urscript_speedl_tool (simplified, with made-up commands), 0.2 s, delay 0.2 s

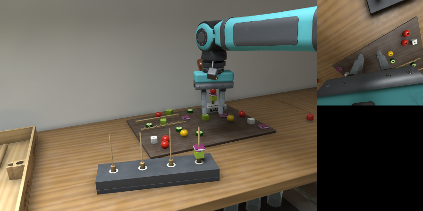R 152 295 803, 0 100 -1, -100 0 -2, 39. Base. Camera 419, -2 32 95, 100 5 0

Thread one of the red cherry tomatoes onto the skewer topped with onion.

speedl(in_tool([-0.202, -0.128, 0.024, 0.02, 0.00, 0.14]), a=5)
rq_move(165)
set_base([0.000, 0.000, 0.00])
